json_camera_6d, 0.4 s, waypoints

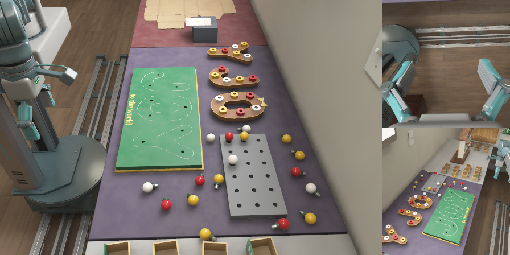R -330 -13 694, 0 73 69, 3 69 -73, 96. Base. Camera 1457, 0 -73 -69
{"arm": {"position": [-0.330, -0.013, 0.694], "rotation": [0.999, -0.023, 0.023, 0.032, 0.686, -0.727], "gripper": 0.096}, "base": [0.000, 0.000, 0.000]}

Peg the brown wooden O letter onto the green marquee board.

{"arm": {"position": [-0.330, -0.013, 0.694], "rotation": [0.999, -0.023, 0.023, 0.032, 0.686, -0.727], "gripper": 0.096}, "base": [0.000, -0.005, 0.012]}
